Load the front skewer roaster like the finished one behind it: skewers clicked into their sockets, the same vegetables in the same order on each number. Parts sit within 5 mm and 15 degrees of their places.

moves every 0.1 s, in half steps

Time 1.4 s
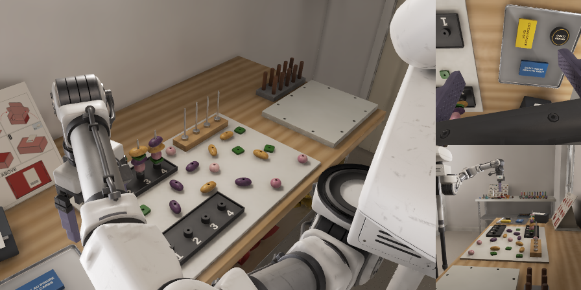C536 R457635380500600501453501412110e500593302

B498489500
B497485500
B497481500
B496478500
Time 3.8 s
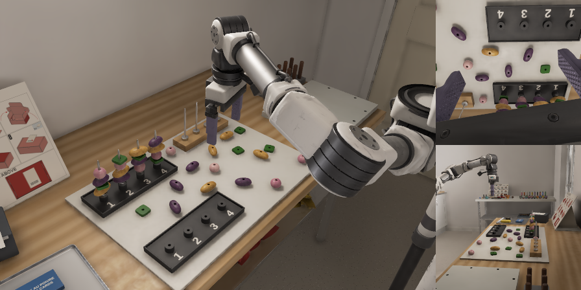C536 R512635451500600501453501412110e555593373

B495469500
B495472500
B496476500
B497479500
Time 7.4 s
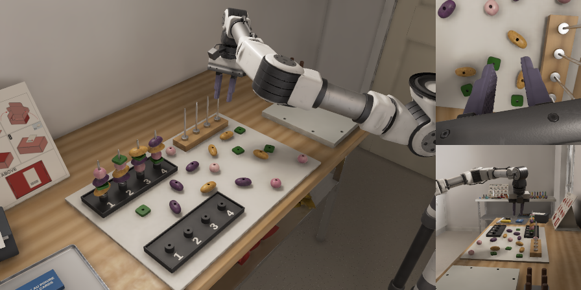C536 R513658528489596475410501543030e540601454

R490514557494538504500e504506554
R492514557494538504500e506506552
R492514559494538506500
R493512561496540506500
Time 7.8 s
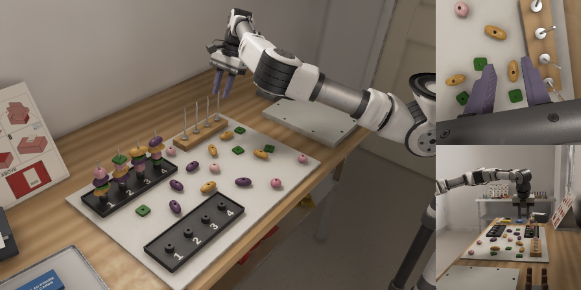C536 R511661541478594475425500567030e541602465

R495512561496540506500
R494512559496538506500
R495510561496538506500
R495508561496538506500e513502541
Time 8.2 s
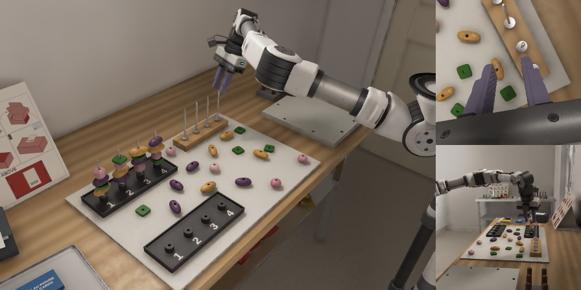C536 R510664553468592480448500585030e543605475

R497506560496536506500e515498539
R498502548498530506500
R499502536500522504500
R497502518500512502500
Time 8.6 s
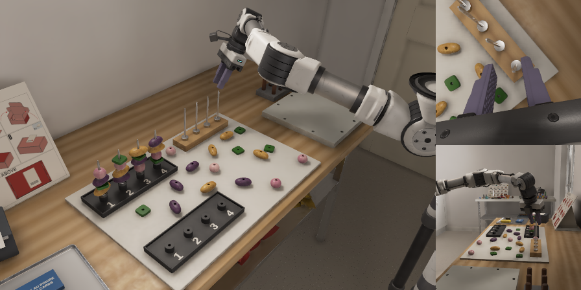C536 R510664562461591485464500593030e546605482

hold
hold
hold
R502530500
R502562500
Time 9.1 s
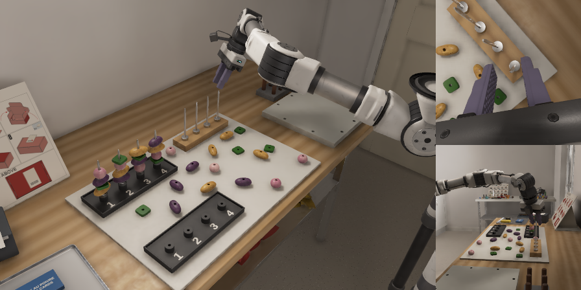C536 R510666563461591486466500594030e546606482

R502588500e494538502
R500594500
R500594500
R500586500
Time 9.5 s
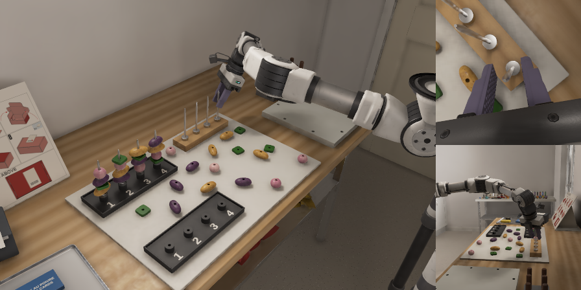C536 R510686563461591486466500594030e544616483

R500564500
R500540500e500518506
R500518500e500506504
Re500502502
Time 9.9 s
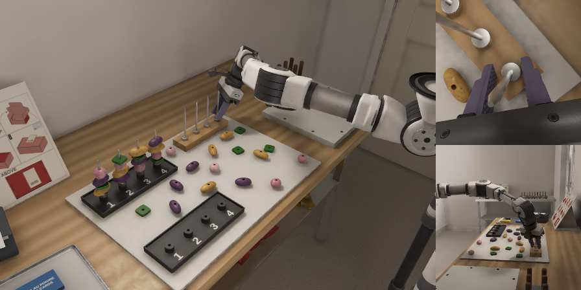C536 R510696563461591486466500594030e544621484

hold
R500502500500500500470
hold
hold
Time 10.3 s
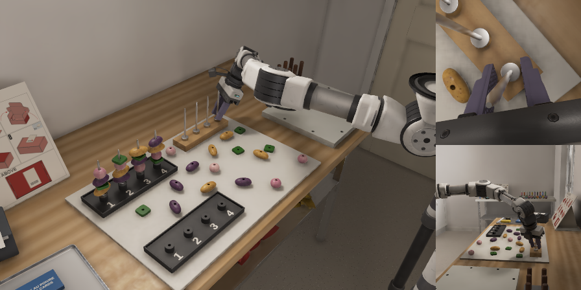C536 R510696563461591486466500594022e544621484

hold
hold
hold
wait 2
R500474500
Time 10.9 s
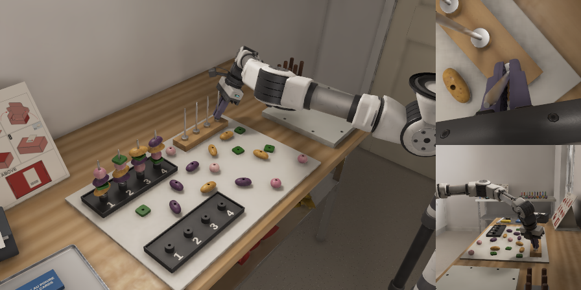C536 R510696563461591486466500594005e544621484

R500452496
R500450472e490466469
R500464442500498500500e482464443
R499476412500492500500e476470420
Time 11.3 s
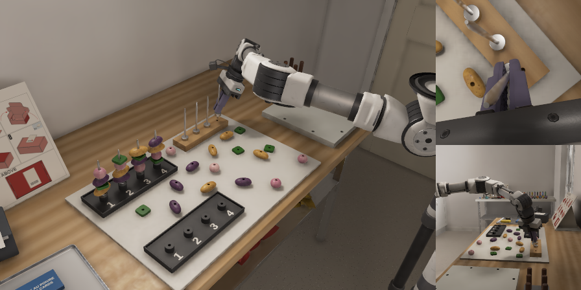C536 R510687557460591486466499594005e542615477

R498486394498488498500e479472405
R495492386498488498500
R493496384500486498500
R491498382500486500500e494482398
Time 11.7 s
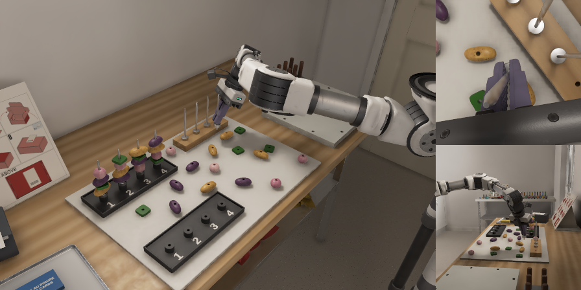C536 R509684534462591483458499591005e538610456

R487500383498486500500e501482402
R485500385498486500500e506482401
R485500385500486498500e511488405
R483502385500488498500e517488404
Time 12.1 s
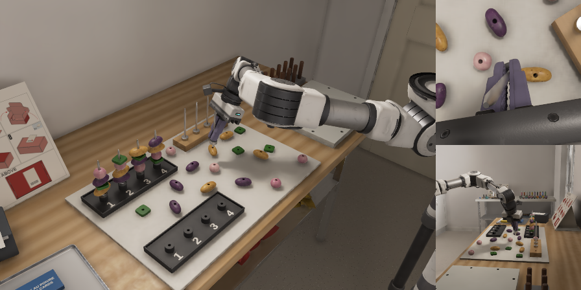C536 R506684509464591479449499586005e540606435

R479502387500488500500e521490410
R477502387498486500500e526490414
R475502388498486500500e530490417
R473502388500488500500e534492419
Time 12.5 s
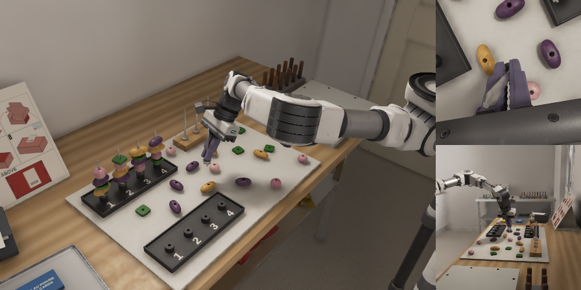C536 R502684485466591476441499581005e545604416

R473502388500488500500e536494423
R471502388500486500500e539494429
R470502390498486500500e537498437
R468502390498486500500e539498439
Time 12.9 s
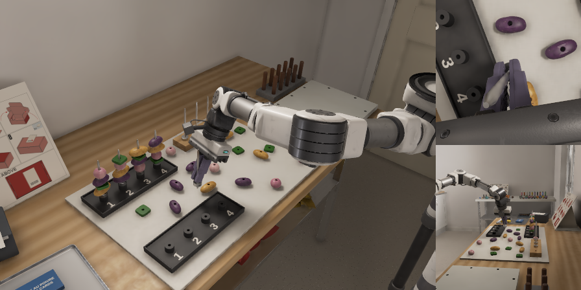C536 R496685461468591472434499575005e553603401

R466502390500488500500e538498447
R464502390500488500500e536502451
R462502395500488500500e531500462
R464502402500488500500
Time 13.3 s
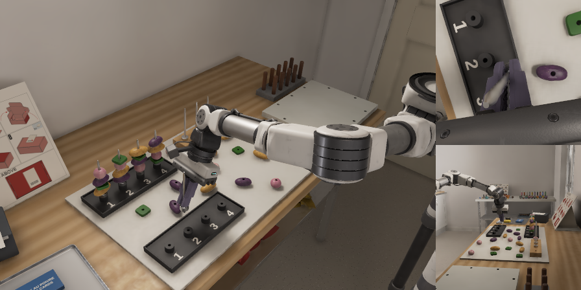C536 R488686438471591470427500568005e561604390

R470502418500490500500
R482504447
R492506477498496500500
R499504492
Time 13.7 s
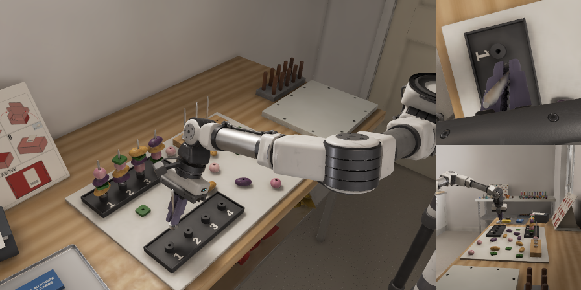C536 R484686425473591468423500564005e564605387

hold
R500500500
hold
R500500498
R496500480
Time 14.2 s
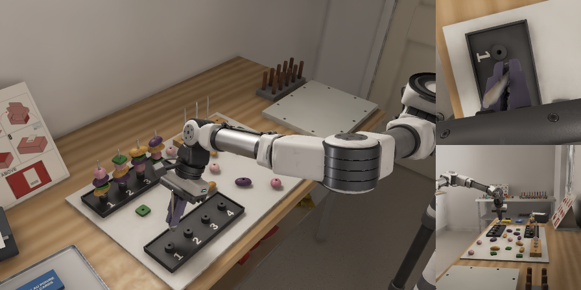C536 R484687425473591468423500564005e564605387

R491504463
R491510463502502502500
R492516473
R495518484e500506498
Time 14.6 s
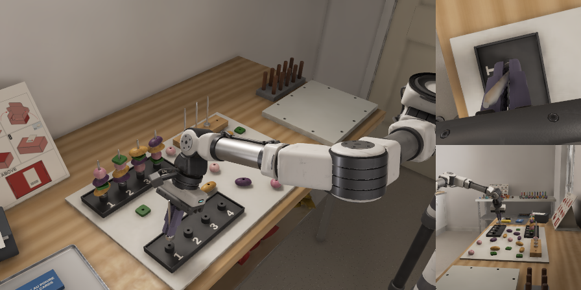C536 R482689418472591469424499565005e566607383

R498520494e494504504
R500520500
R502522502
R500524502
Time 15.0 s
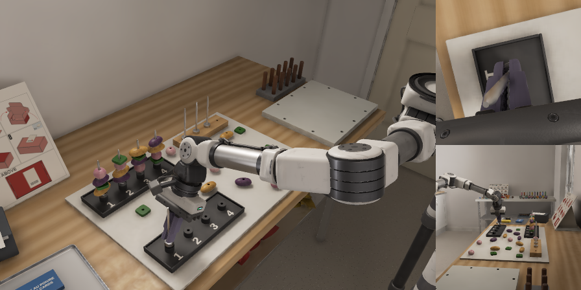C536 R482693417472591468424499565005e565609384

R500528500
R500532500
R500540500
R500542500
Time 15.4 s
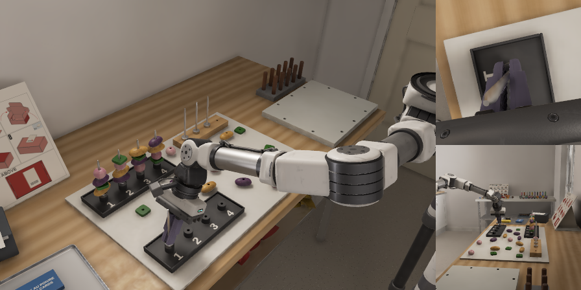C536 R482695417471590467424499565006e565610384

hold
hold
R500522500
R500508500
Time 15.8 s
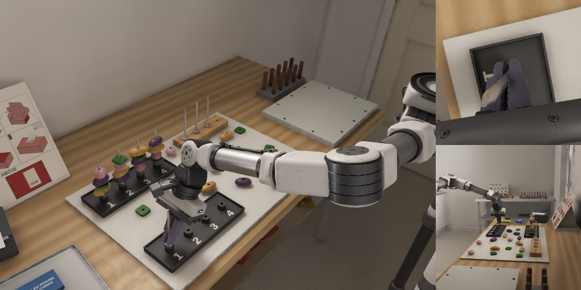C536 R482695417471590467424499565005e565610384

R500502500
R500496500
hold
hold
R500496502502500498525
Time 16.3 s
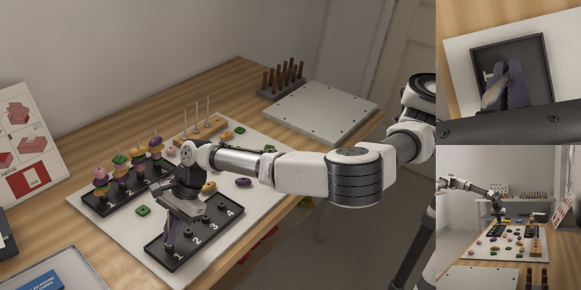C536 R482695417472590468424500565005e565610384

hold
hold
hold
hold
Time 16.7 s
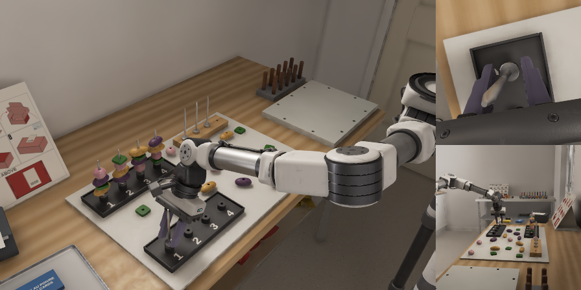C536 R482694418472591468424500565030e565610384

hold
R506492504500500500508
R513476513500504500500e506478500
R529468532500512500500e512468497
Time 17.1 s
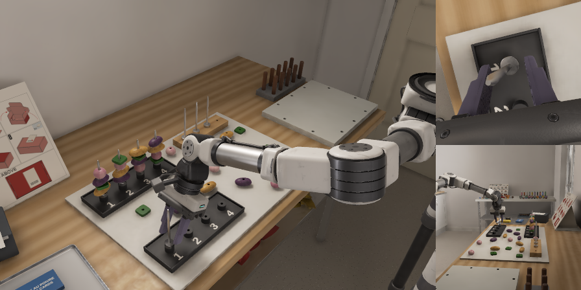C536 R484691419472591469425499566038e566608384

R546474557500524500500e517468493
R558484574500534500500
R560490582500536500500
R561494584500536500500
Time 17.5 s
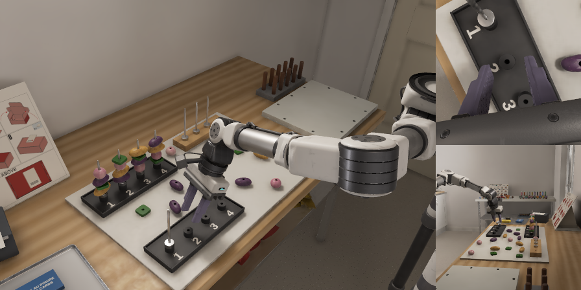C536 R496687435464590476443499582038e569603382

R561498586500538498500e497486508
R559498588500538498500e491486513
R559498588500538500500e487492515
R557500588500536500500e483496515
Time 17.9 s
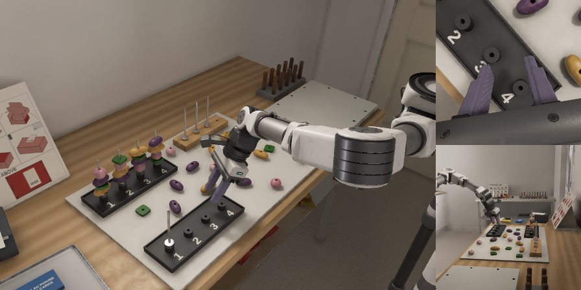C536 R508687454459590487468500595038e567600385

R557502590502536498500e478500522
R557502590500538498500e472500530
R557504590500538500500e469502534
R555504590500536500500e465504539
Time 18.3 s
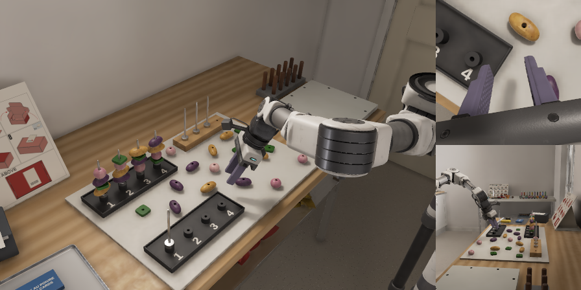C536 R520687474457590498495500600038e561600391

R555504592502536500500e463506545
R553504592500538500500
R553504592500538500500
R553504594500536500500
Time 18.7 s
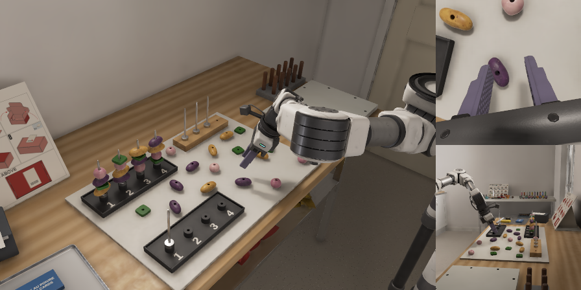C536 R532688494458590510522500597038e553602402

R553504594502536498500
R551506594502538498500
R549506593500538500500e466508575
R544506581500532500500e471508570
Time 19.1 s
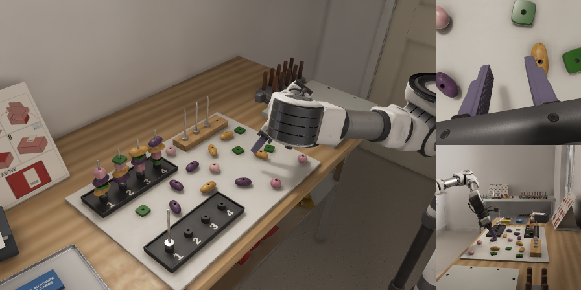C536 R543689514463590521548500588038e545604417

R535506562500524500500e480508554
R521506539502516500500e490506533
Re497502510
R502500502
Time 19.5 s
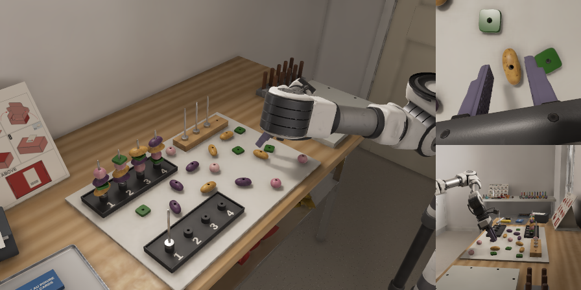C536 R546690520465590525556499583038e542605425

hold
hold
R498534500500500500497
R498564500
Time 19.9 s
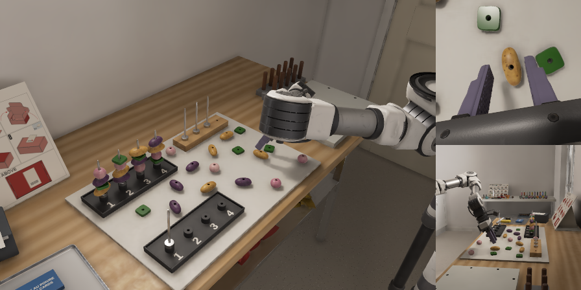C536 R546695520465590525556499583038e541607425

R500566500
R500546500
R500524500500500500497
R500508500500500500497
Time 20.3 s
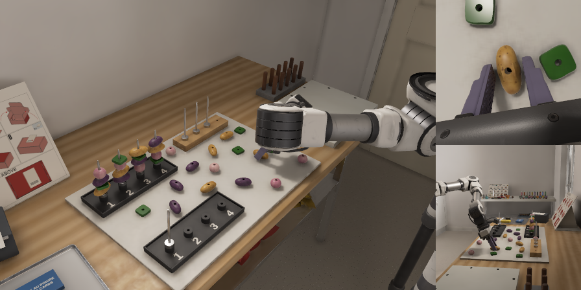C536 R546703520465590525556499583032e540615427

R500502500498500500497
R500500500500500500497
R500498500500500500497
R502500498500500500497
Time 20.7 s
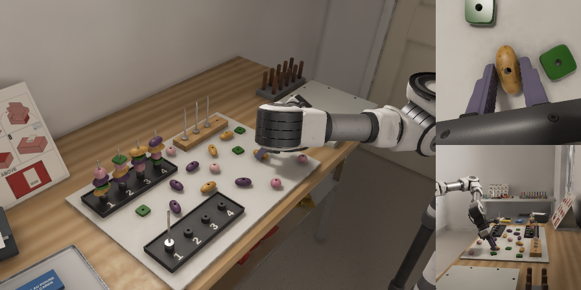C536 R546703520465590524556500583026e540615427

R500500500500500500497
R500500500500500500497
R498496498
R493480490500494500497
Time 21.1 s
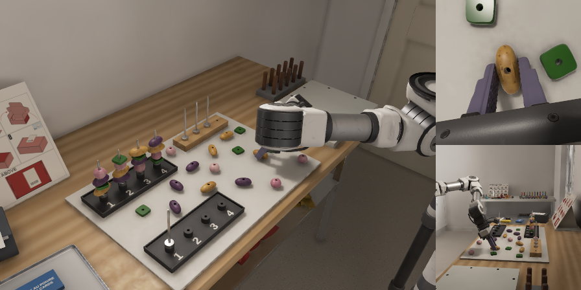C536 R546702520465590524556500583025e540615427

R484462477500488500500
R466454450500478500497
R448454424500468500500
R441458410500462500500
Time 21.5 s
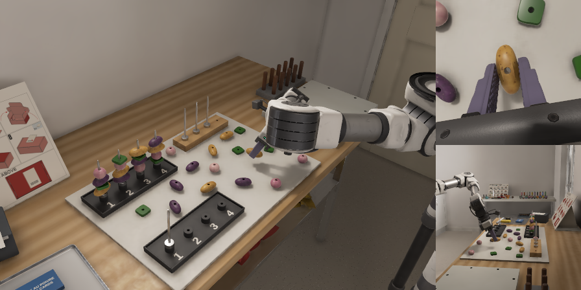C536 R538693508461590517539499592024e544608417

R439462408500460500500
R439464408500460500500e545462430
R439466406500460500500
R439466404498462500500
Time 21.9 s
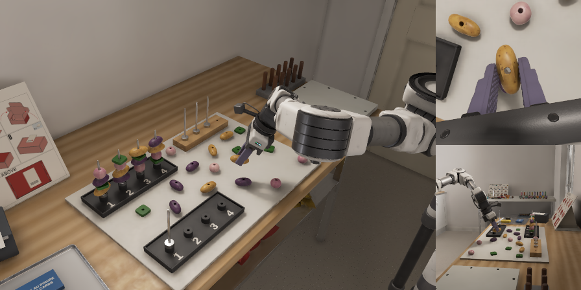C536 R525685488458591506511499599024e553601401

R439466404498462500500
R439466406500460500500e542500445
R441468406500460500500e538518445
R441470406500462500500
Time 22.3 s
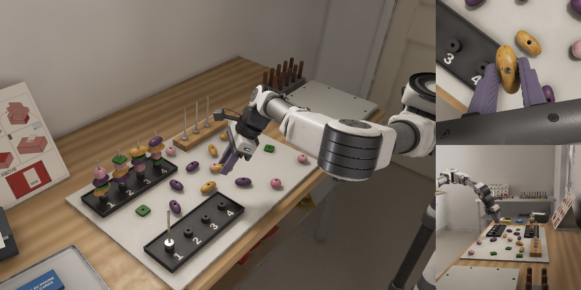C536 R512678467459591493482499598024e563600389

R439470404498462500500
R441470404498462500500
R441468406500460502500e525486482
R441468406500460502500e519486489
